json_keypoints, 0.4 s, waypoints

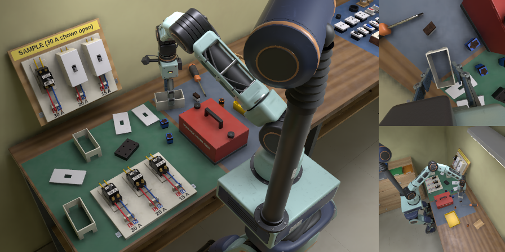R 604 -35 850, 0 0 -100, -90 43 0, 59. Base. Camera -399 664 1920, 55 -44 -71, -62 -79 1
{"arm": {"points": [604.9, -34.8, 969.6, 640.0, -52.3, 849.5, 569.0, -18.3, 849.6]}, "base": [0.0, 0.0, 0.000]}

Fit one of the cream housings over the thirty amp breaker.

{"arm": {"points": [604.8, -34.8, 969.6, 634.9, -49.8, 849.5, 574.1, -20.7, 849.6]}}
